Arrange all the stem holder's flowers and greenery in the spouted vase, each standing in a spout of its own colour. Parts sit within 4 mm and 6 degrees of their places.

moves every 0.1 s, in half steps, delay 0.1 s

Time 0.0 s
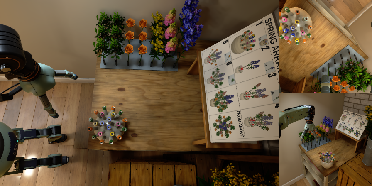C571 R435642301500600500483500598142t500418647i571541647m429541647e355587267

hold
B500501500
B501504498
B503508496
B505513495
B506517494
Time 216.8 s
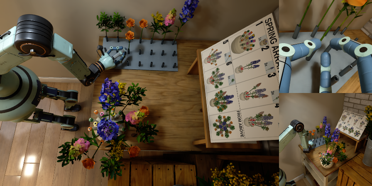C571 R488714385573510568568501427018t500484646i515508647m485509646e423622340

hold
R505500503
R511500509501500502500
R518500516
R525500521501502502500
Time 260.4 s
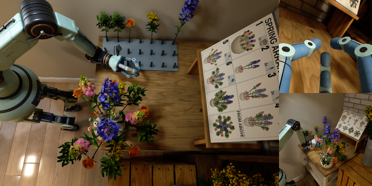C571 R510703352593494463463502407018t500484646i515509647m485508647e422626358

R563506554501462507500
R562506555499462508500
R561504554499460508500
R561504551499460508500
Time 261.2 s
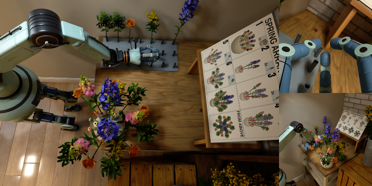C571 R537706378598505519519500402018t500484646i515509647m485508647e428632352

R558512556498460507500
R556518557498460507500
R553522560499462508500
R546526561499466508500
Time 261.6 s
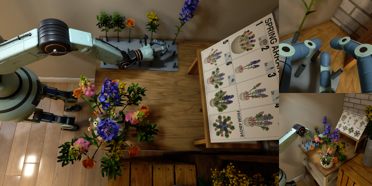C571 R549709392589511545545500411018t500484646i515509647m485508647e433644350

R538528552498472507500
R527520535500482506500
R517512520
R506504508501496502500
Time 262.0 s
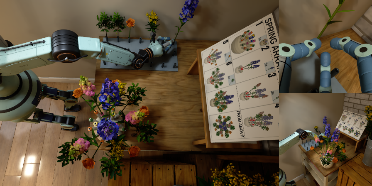C571 R555714402579515559560502420018t500484646i515509647m485508647e436655351

R503500500
hold
hold
R504500505
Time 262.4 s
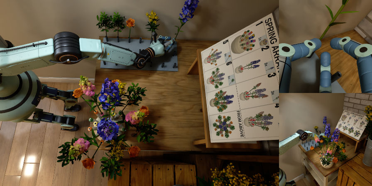C571 R556715403578515561561502421018t500484646i515509647m485508647e436656351

R511500509
R520502515
R525502518
R528502521502500499500
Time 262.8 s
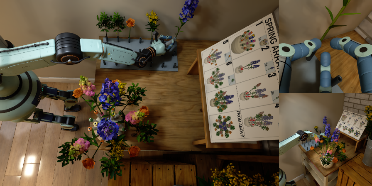C571 R559715405578515561561502421018t500484646i515509647m485508647e437662352

R526502522
R520502517
R513500510
R508500504
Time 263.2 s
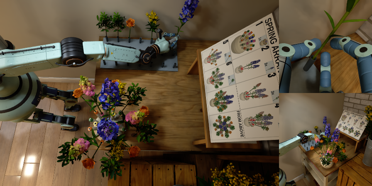C571 R564715409578515561561503421018t500484646i515509647m485508647e438671354

hold
R500500500
hold
hold
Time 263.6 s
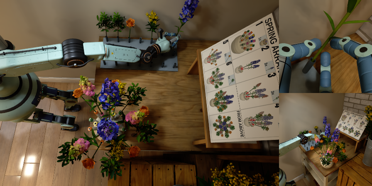C571 R565716410578515561561503421018t500484646i515509647m485508647e438672354

R498500501
R497498503
R497498503
hold
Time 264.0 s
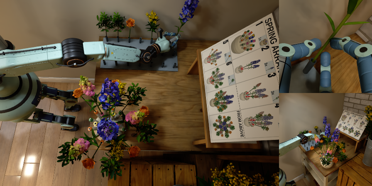C571 R564715410578514561561503421018t500484646i515509647m485508647e438671354

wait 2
Rt500508498i497498500m501499500
Rt500510496
Rt500510496
Rt500510495i498498499
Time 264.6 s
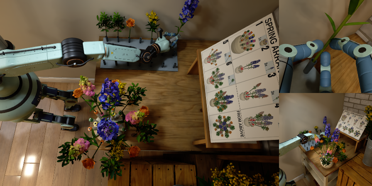C571 R564715410578514561561503421012t500490645i513508647m486508647e438671354

Rt500510495i497497498m502499499
Ri496495497
Ri496493497m503497498
Ri496492497m503496498
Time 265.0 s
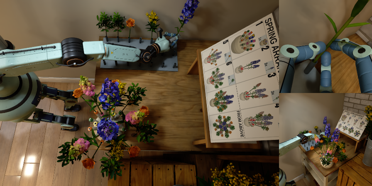C571 R564715410578514561561503421010t500492644i512508647m487508647e438671354

Ri496491497m502495498
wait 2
R500500500
R500498503
R500488503
R498476501
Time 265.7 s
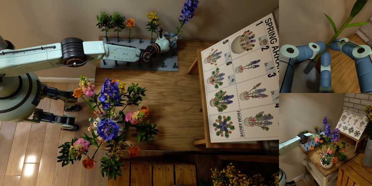C571 R564714410578514561561503421010t500492644i512508647m487508647e438670355

R500462500
R500452500
R502452499
R499460493
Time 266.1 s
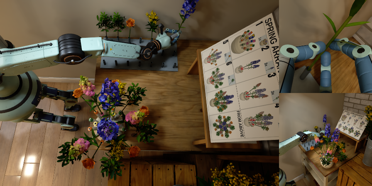C571 R564705410578514561561503421010t500492644i512508647m487508647e437662354

R495464478500498503500
R488468461m500499500
R479464444500496503500m500498500
R470458434501494504500m500497500
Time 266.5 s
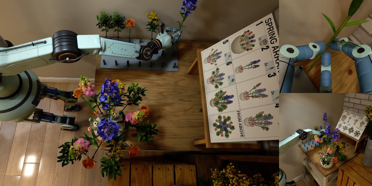C571 R562697402577516562562503422010t500492644i512507647m487510647e435651349

R462448430501492504500i496493497m500494499
R453440432501492504500m501493499
R447430443503492503500m502492498
R445422453504492502500
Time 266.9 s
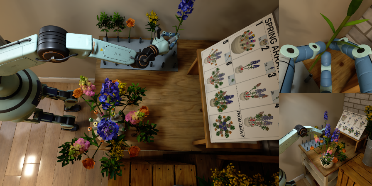C571 R552685388573516566566506425010t500492644i512507647m487509647e429633341

R442420462503492500500
R443416469503492500500
R443414475503494500500
R442416478502494499500
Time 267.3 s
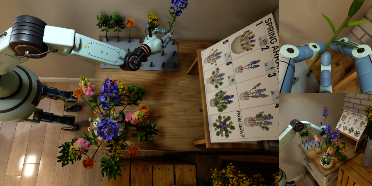C571 R539666381571515569569508428010t500492644i512507647m487509647e418616336

R446424480500494497500
R448430481502494496500
R448434478502494496500
R445434475502496496500
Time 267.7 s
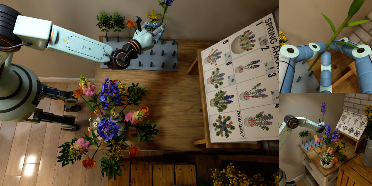C571 R528651376568512572572507431010t500492644i512507647m487509647e407604334

R439434471502496496500
R434436462499496496500
R432442453498496494500
R435454448499496493500
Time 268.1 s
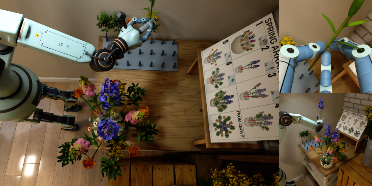C571 R513637368567509573573504432010t500492644i512507647m487509647e393594332

R442468447
R449478446500498497500
R452486443499498496500
R453492441499500496500
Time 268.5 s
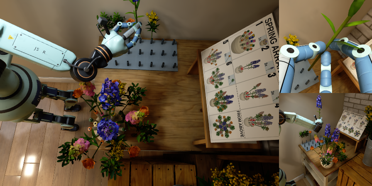C571 R502631356567507574574501433010t500492644i512507647m487509647e384590330

R448496432499502496500
R443500423499502496500
R439506415502502496500
R441508417502504496500
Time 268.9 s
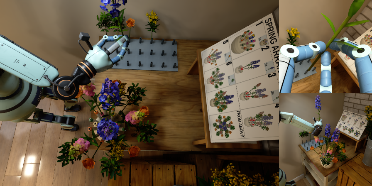C571 R489631339568505573573499431010t500492644i512507647m487509647e377587328

R445510426502504496500
R449510433503504495500
R452510433502506493500
R453510435502508493500
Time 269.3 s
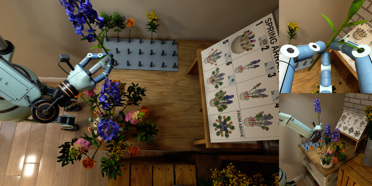C571 R478633324572501570570497428010t500492644i512507647m487509647e375587326

R453512435503510495500
R451514432505512493500
R448518429505514491500
R450522427505518488500
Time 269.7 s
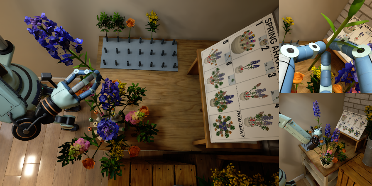C571 R467636309578494563563496422010t500492644i512507647m487509647e374587323

R455526431504520489500
R463532434505522491500
R473540439504526492500
R485548445500530494500
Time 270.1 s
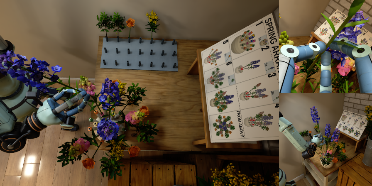C571 R459642294586486548548494413010t500492644i512507647m487509647e375588317

R494558453500530500500
R502566462500530503500
R509576467498530507500
R512584474497528513500
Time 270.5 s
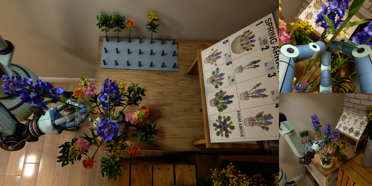C571 R459657285595488528528494404010t500492644i512507647m487509647e379591311

R514584483497524515500
R514574491496520514500
R510554497498514510500
R507532499499508508500
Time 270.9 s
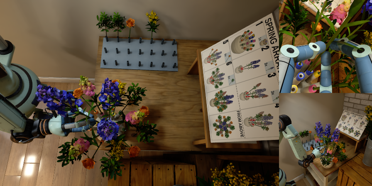C571 R462673282599497514514494401010t500492644i512507647m487509647e385595307

R504516502
hold
R500500500
hold
hold
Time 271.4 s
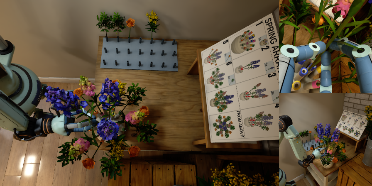C571 R462675282599499512512494401010t500492644i512507647m487509647e385596307

R503500500504498505500
R503502500508498506500
R503502500509500508500
R504502502509500508500
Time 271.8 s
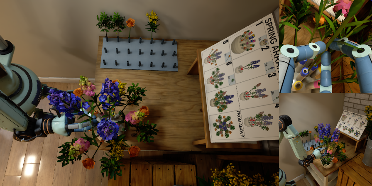C571 R463675282599503513513499401010t500492644i512507647m487509647e385595308

R504506502505498506500
R503510500
R502512499
R500510500
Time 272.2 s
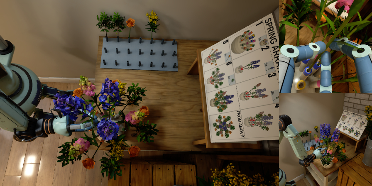C571 R463677282599505514514502401010t500492644i512507647m487509647e385595307

R501510502
R501510502
R503510500
R502510499
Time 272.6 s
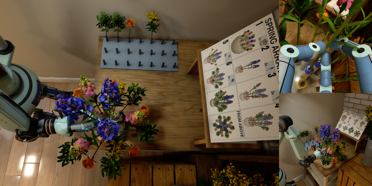C571 R464679282599505514514502401010t500492644i512507647m487509647e387596306

R500512500
R501510502
R503510500
R502510499
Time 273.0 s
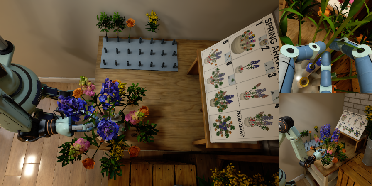C571 R464681282599505514514502401010t500492644i512507647m487509647e388598304

R502512499
R503512500
R503510500
R501510502
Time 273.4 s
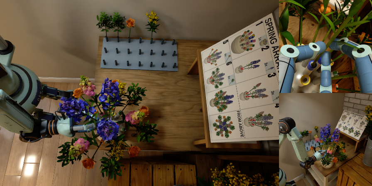C571 R464684282599505514514502401010t500492644i512507647m487509647e390600302

R500510500
R502510499
R502510499
R501510502
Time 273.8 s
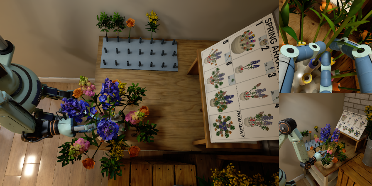C571 R465686282599505514514502401010t500492644i512507647m487509647e391601301

R501510502
R502510499
R502510499
R501512502
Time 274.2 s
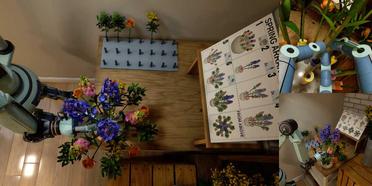C571 R465688282599505514514502401010t500492644i513507647m487508647e392603300

R500498500
hold
R500500500
hold
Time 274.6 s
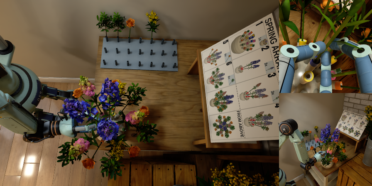C571 R465688282599505514514502401010t500492644i513507647m487509647e392602300

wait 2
Rt500505497i497495498m500499500
R502500499t500501500i499499500m500499500
Rt500499500i501501500m499501500
Rt500497500i503501500m497501500
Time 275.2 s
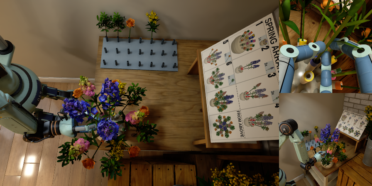C571 R465688282599505514514502401011t500491645i513508648m487509647e392602300

hold
hold
Rm500500499
Rt500498501m501499500
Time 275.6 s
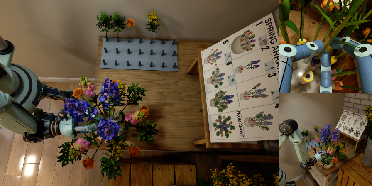C571 R465688282599505514514502401016t500488644i515508647m484510647e392602300

Rt500497501i499500499
Rt500496502m501499500
R494500500
R483500499t500498501m500499499
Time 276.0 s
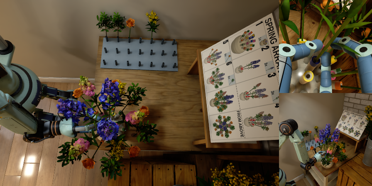C571 R465688282599505514514502401017t500485646i514508647m485509647e392602300

R473502496
R469506497500498500500
R464516504500494500500
R456530513500488500500
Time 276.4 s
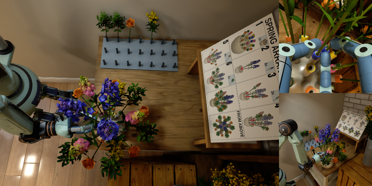C571 R459689282599505515515502401017t500484646i514508647m486508646e390603297

R452542524499484498500
R454546536500480497500
R464544544503478497500
R474540550505480496500
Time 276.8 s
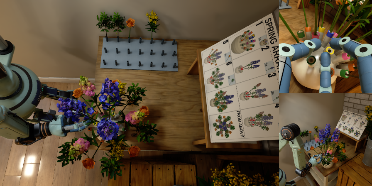C571 R449698288596504527527502404017t500484646i514508647m485508646e392611286

R489536559505482496500
R507532567503482497500
R521530571503484497500
R527526569503488500500
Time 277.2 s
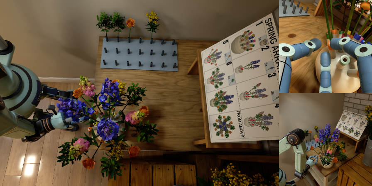C571 R448705302592501540540503408017t500484646i514508647m485508646e401619285

R532522570501490502500
R538522573498490501500
R544522578497490503500
R547520584497492503500
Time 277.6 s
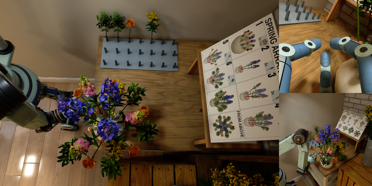C571 R455710318588501547547504412017t500484646i514508647m485508646e411623294

R549516589495492504500
R549514589494492502500
R551510588494492502500
R552506587494494502500
